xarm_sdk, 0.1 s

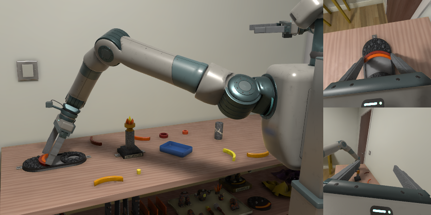R 557 -9 543, 26 96 -7, 96 -26 8, 128. L 427 879 33, -14 46 -88, 96 30 0, 103. Base. Camera -807 608 552, 96 -15 -25, -15 -99 2
right.set_servo_cartesian([556.6, -8.5, 543.4, 132.8, -83.9, 122.2])
right.set_gripper_position(850)
left.set_servo_cartesian([426.9, 879.0, 32.9, 179.9, -28.9, 107.3])
left.set_gripper_position(683)
base.move(0.0, 0.0, 0.0)

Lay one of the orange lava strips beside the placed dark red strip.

right.set_servo_cartesian([556.8, -8.5, 543.2, 132.0, -83.9, 122.9])
left.set_servo_cartesian([427.2, 879.5, 32.2, 179.9, -28.9, 107.3])
left.set_gripper_position(782)
